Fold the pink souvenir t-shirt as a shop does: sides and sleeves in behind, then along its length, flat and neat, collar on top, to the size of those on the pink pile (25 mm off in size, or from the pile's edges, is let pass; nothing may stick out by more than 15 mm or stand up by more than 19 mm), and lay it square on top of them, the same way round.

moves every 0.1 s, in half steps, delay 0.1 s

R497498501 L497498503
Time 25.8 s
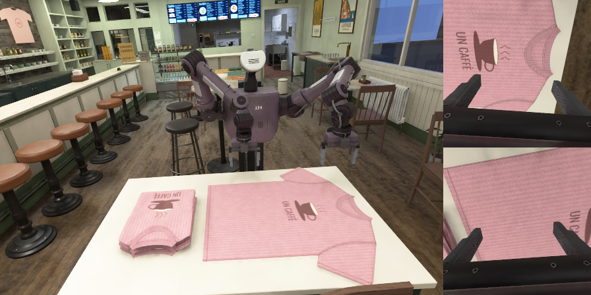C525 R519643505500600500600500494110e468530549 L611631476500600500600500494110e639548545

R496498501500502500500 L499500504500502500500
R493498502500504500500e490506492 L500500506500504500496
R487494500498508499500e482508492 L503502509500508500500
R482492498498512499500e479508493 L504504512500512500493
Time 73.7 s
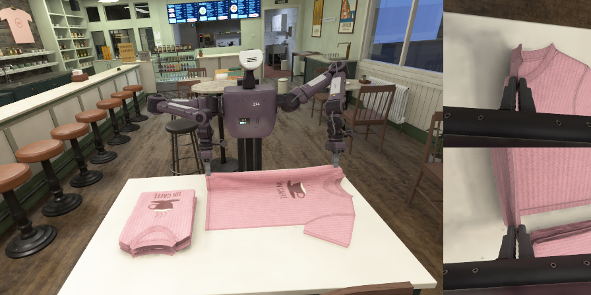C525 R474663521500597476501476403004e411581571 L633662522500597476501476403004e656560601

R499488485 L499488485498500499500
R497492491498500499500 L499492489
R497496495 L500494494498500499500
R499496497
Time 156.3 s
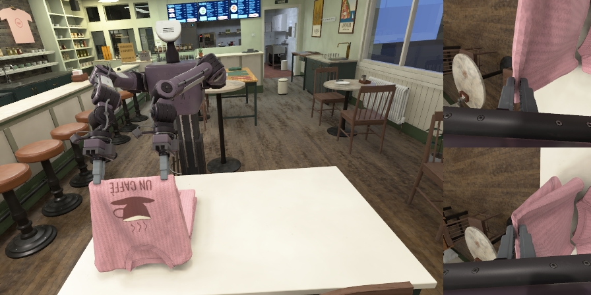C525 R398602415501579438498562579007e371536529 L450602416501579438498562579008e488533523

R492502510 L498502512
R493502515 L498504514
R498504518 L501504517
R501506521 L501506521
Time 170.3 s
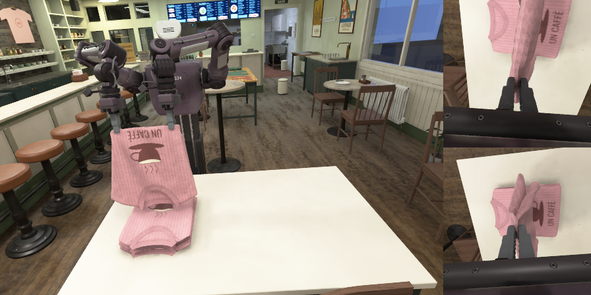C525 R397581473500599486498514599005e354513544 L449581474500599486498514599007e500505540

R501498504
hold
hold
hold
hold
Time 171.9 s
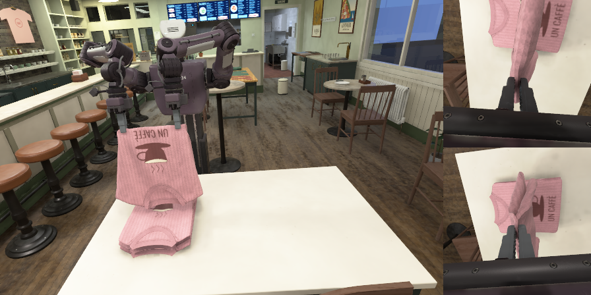C525 R405581473500599486498514599005e362513544 L457581473500599486498514599007e508505539

B500547500
B500552500
B500555500
B500558500
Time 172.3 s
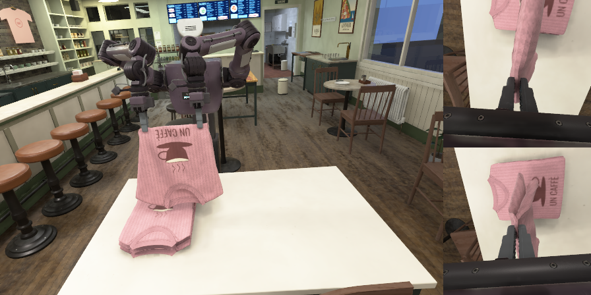C525 R427581471500599486498514599005e381513543 L479581472500599486498514599007e528505538

B500561500
B500563501
B500564501
B500563500
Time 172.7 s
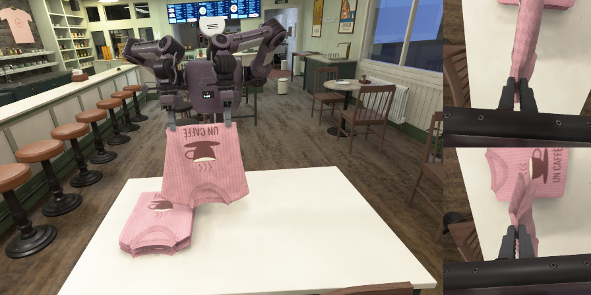C525 R454581470500599486498514599005e408513541 L506581471500599486498514599007e554505537

B500561500
B500559500
B500556500
B500551500
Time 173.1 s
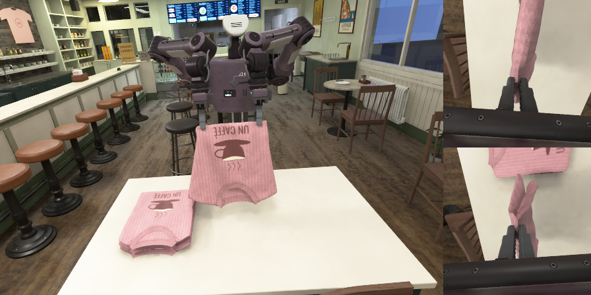C525 R482581468500599486498514599005e435513539 L534581469500599486498514599007e582505535

B500546500
B500540500
B500534500
B500527500
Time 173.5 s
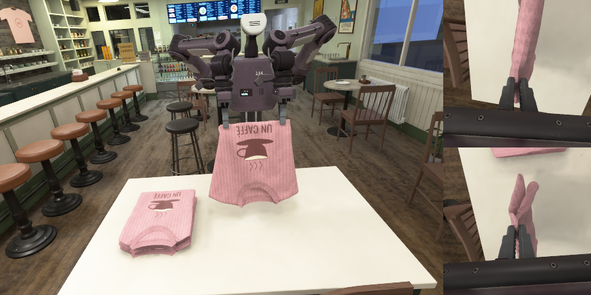C525 R502581467500599486497514599005e456513538 L554581468500599486498514599007e602505534

B500519500
B500511500
hold
hold
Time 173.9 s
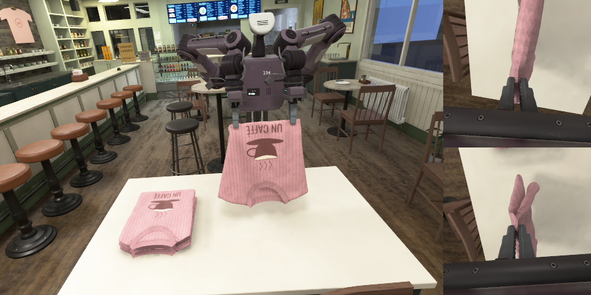C525 R509581467500599486497514599005e465513538 L561581468500599486498514599007e611505533

hold
hold
hold
hold
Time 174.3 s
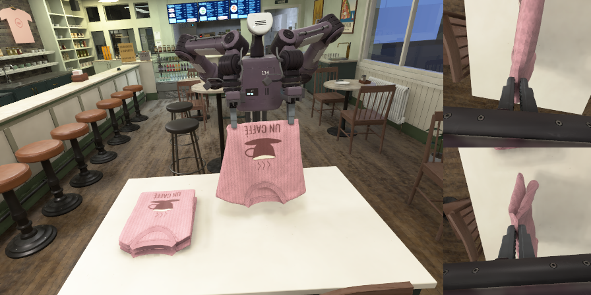C525 R507581467500599486498514599005e465513538 L559581468500599486498514599007e611505533

hold
hold
hold
hold
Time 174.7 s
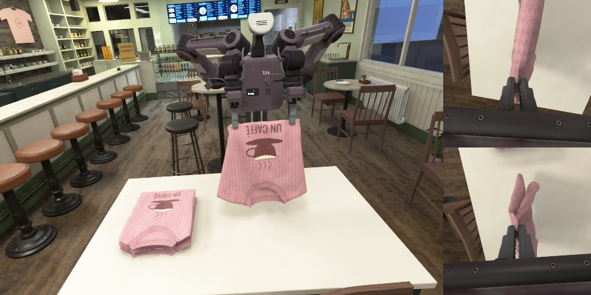C525 R508581467500599486498514599005e465513538 L560581468500599486498514599007e612505533

hold
hold
hold
hold
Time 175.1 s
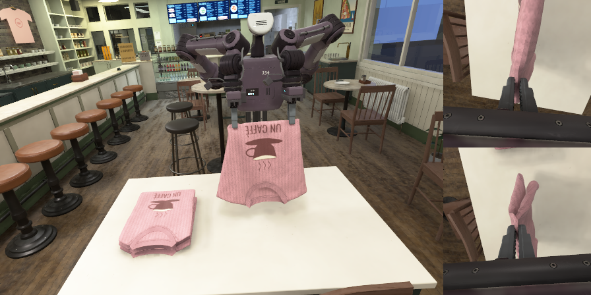C525 R508581467500599486498514599005e465513538 L560581468500599486498514599007e612505533

hold
hold
hold
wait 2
R501500504 L503502505
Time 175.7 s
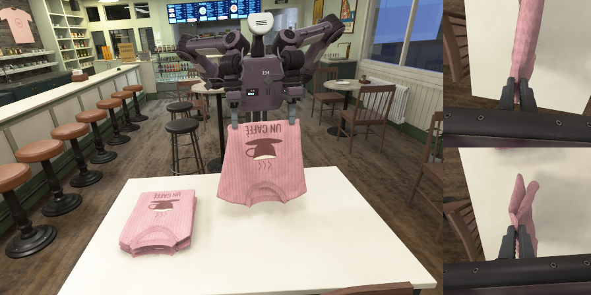C525 R508581467500599486498514599005e465513538 L560581468500599486498514599007e612505533

R502504507503502499500e507498498 L502504507
R503508511e506496500 L501508509
R502512513e504498499 L500512513502500501500
R501518515502500501500e504500499 L501516515504500499500
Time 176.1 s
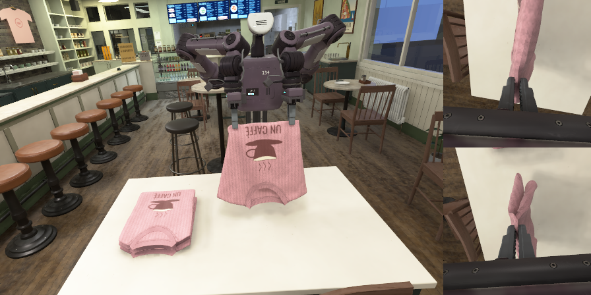C525 R508583468500599487498513599005e465512538 L560583469500599486498514599007e612505533

R501520517504500499500e504500499 L503520518504500499500
R500524519504500499500e504498499 L504526520504500499500
R501526521504500499500e504496499 L504528520504500501500
R503528522506500500500e507496498 L504528520504500501500
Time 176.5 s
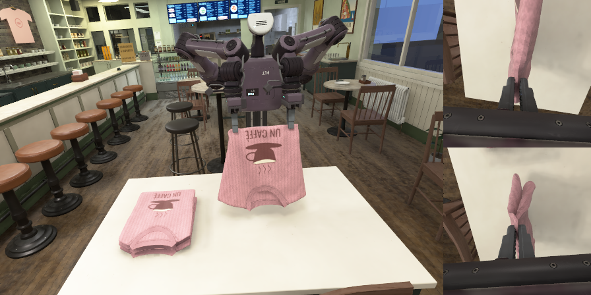C525 R508588471500599489498511599005e464512539 L560588472501599490498510599007e614507532

R504528520e506502496 L504528520504500499500
R504528520504500499500 L504528520504500499500
R502528520504500499500 L502528520506500500500
R504528520504500499500 L502528520
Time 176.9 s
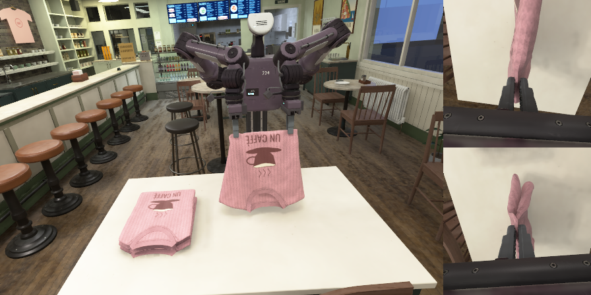C525 R509594475500600493499507600005e464512540 L561594476500600493498507600007e616510531

R504530520506500502500 L504530520504500501500
R506528521506500502500 L505528523506500502500
R507528523506500500500 L508528521506500500500
R508528521504500499500 L508528520504500499500
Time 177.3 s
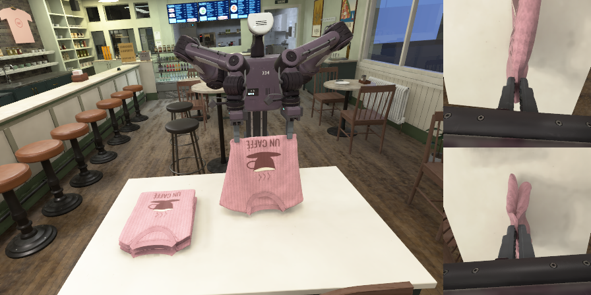C525 R510601479500600497499503600005e463514538 L562601480500600497498503600007e619513529

R509530518504500499500 L509530518504500499500
R509530511 L511528512
R511528506 L513528506
R516526503 L514528502
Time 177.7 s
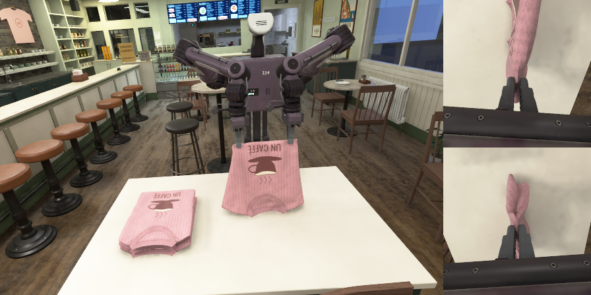C525 R512608481500600500499500600005e463518536 L564608482500600500498500600007e620515528

R519526500 L517526499
R520526498 L522526497
R520526498 L521526499
R520526498 L520528498
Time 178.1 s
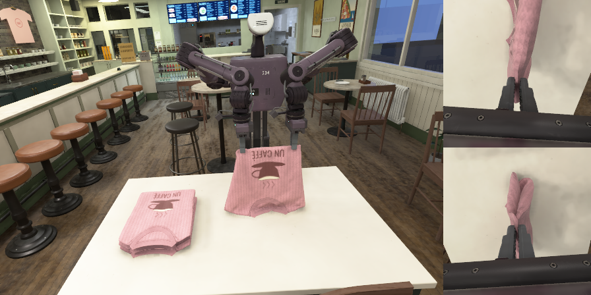C525 R516614481500600500499500600005e465521533 L568614482500600500498500600007e623518527

R518526497 L517528499
R513526500 L513526500
R510524501 L511522499
R508520501 L508518501
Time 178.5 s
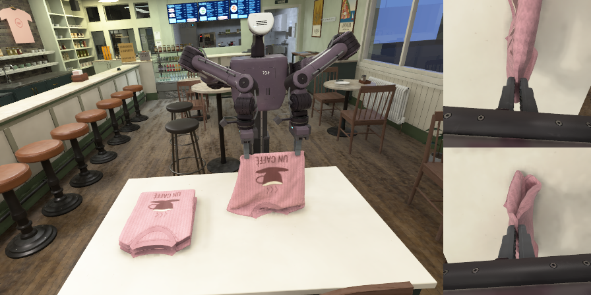C525 R519620480500600500499500600005e468525530 L571621481500600500498500600007e625522526

R506514502 L508514503
R504508501 L506510502
R503506503
L499500502
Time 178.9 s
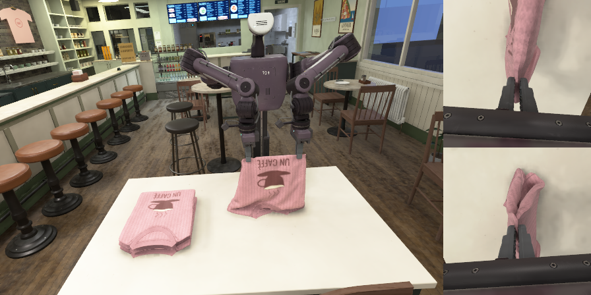C525 R521624479500600500499500600005e469527529 L573624480500600500498500600007e626523525

hold
hold
hold
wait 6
R497494503 L499496502500502500500
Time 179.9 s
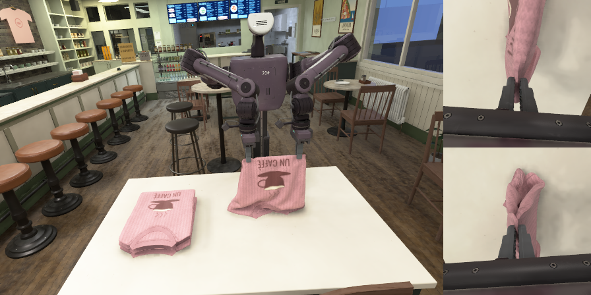C525 R521624480500600500499500600005e469527528 L573624480500600500498500600007e626523525

R495490503502500501500 L497490501
R493484502 L493482502
R491478503 L491476503
R489470503 L489470503
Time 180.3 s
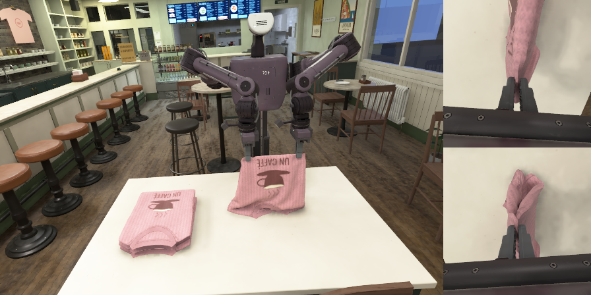C525 R520622479500600500499500600005e469526529 L572622480500600500499500600007e625523525

R487464502 L487464502
R486460504 L487462502
R486458504 L486460504
R485456506 L487456506502500501500e483478507
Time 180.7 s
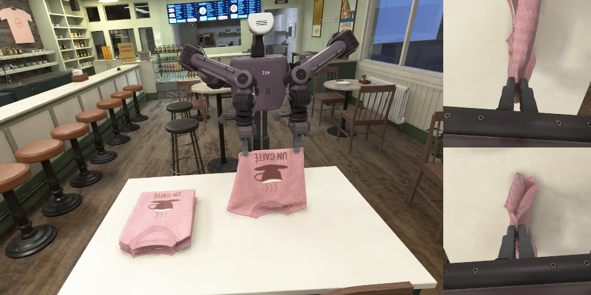C525 R517615479500600500499500600005e467523531 L569615480500600500499500600007e624520526

R487454508 L487454508
R490462511 L490462511
R492476516 L494474517
R498494525 L498494525
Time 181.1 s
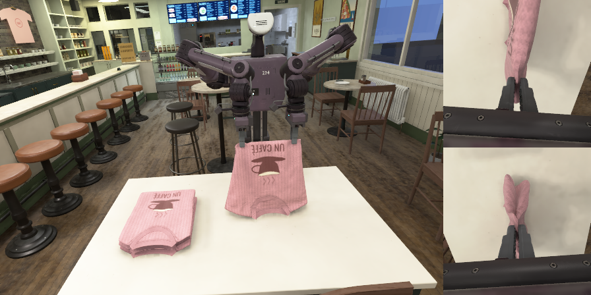C525 R515606480500600500499500600005e465518534 L567606481500600500499500600007e622515529

R501510534 L499510534
R501518540 L501520540
R502520545e484504505 L503520543
R502518545 L503518543
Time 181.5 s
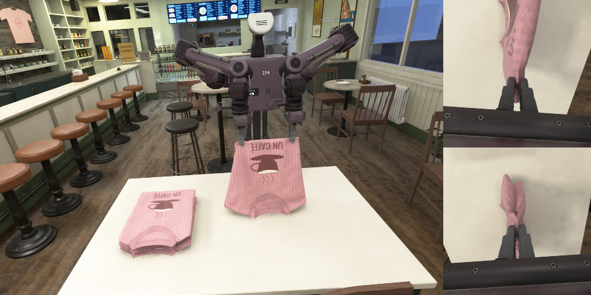C525 R514607487500600500499500600005e461519536 L566607488500600500499500600007e625515530

R501516542 L501516542
R501514540 L501514542
R499514540 L501514540
R499512540 L502512539
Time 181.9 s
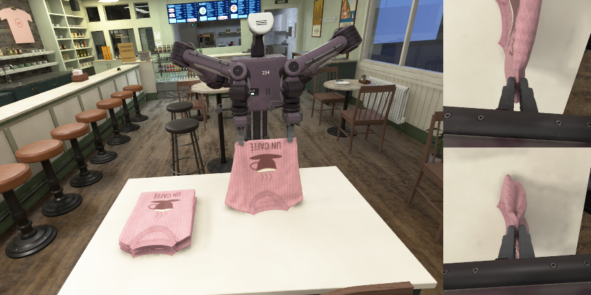C525 R515611496500600500499500600005e457520538 L567611497500600500499500600007e629516530

R500510538 L500510538
R501508534 L499508534
R501506528 L501506528
R502504520 L502504520
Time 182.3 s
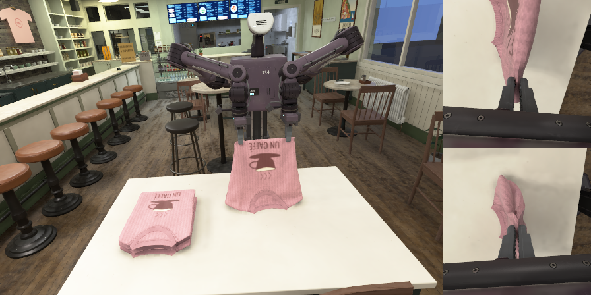C525 R515614503500600500498500600005e453521539 L567614504500600500499500600007e632517531

R500502513 L500502513
R499502508 L500500506
L501500504
hold
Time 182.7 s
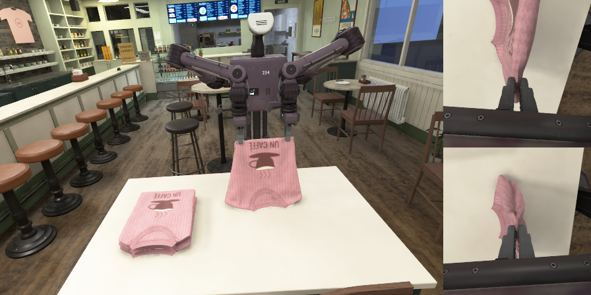C525 R515615506500600500499500600005e452522539 L567615507500600500499500600007e632518531

hold
hold
hold
hold
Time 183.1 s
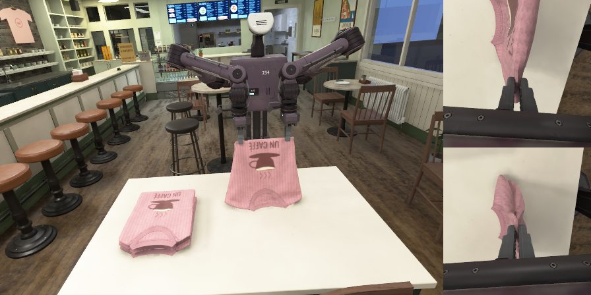C525 R515615506500600500499500600005e452522539 L567615507500600500499499600007e632518531

hold
hold
hold
hold
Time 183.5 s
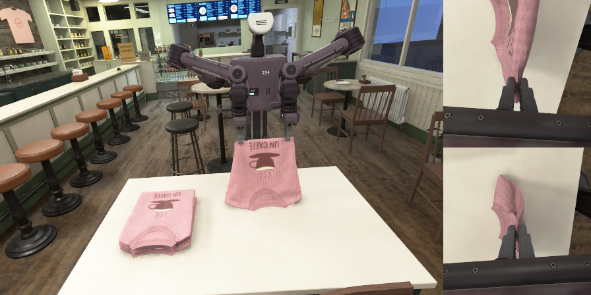C525 R515615506500600500499500600005e452522539 L567615507500600501499499600007e632518531

hold
B498500500
B489500500
B475500500
R501494511 B460500500
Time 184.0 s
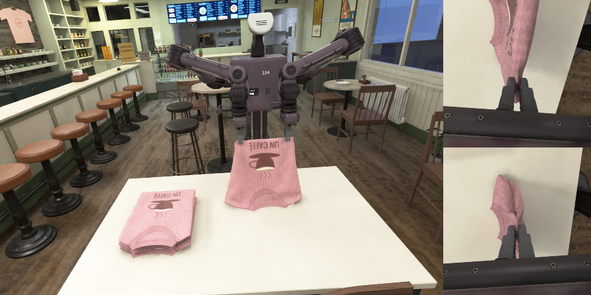C525 R515616508500600501499499600005e453522541 L567615508500600501499499600007e632518533

B449500500
B443500500
B441500501
L499502496500500500500 B444500501
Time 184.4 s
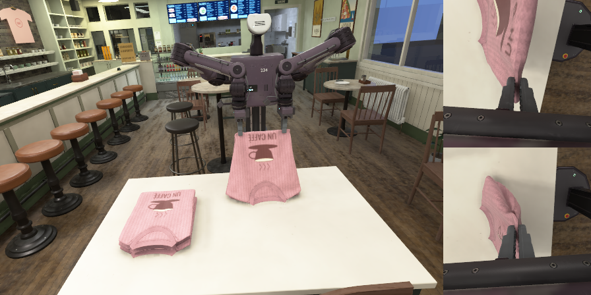C525 R516614533500600500498500600005e453521562 L568614534500600500499500600007e634518554

B451500500
B462500500
B474500500
B488500500
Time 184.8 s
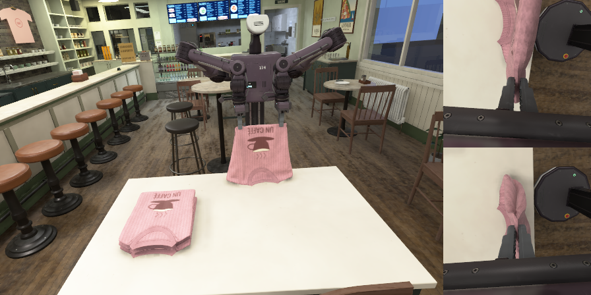C525 R518615552500600500498500600005e455522583 L570615553500600500499500600007e635518575

hold
hold
hold
hold
